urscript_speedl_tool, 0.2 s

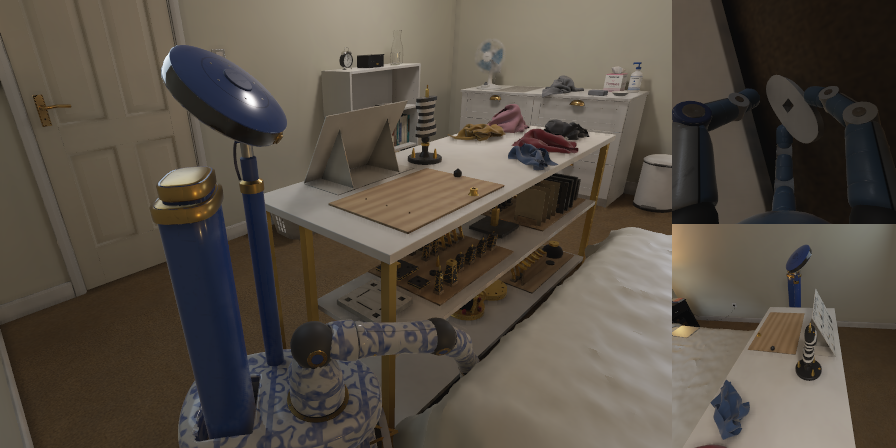R 460 1169 1190, 30 76 57, -12 63 -77, 44, tips 0 -35 146, 29 14 149, -19 12 146. Base. Camera 1249, -2 40 92, 100 5 0

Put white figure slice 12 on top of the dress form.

speedl(in_tool([-0.004, -0.056, -0.151, -0.12, -0.10, -0.21]), a=5)
rq_move(203)
set_thumb([0.000, 0.000, 0.000])
set_index([0.000, 0.000, 0.000])
set_middle([0.000, 0.000, 0.000])
set_base([0.000, 0.000, 0.00])
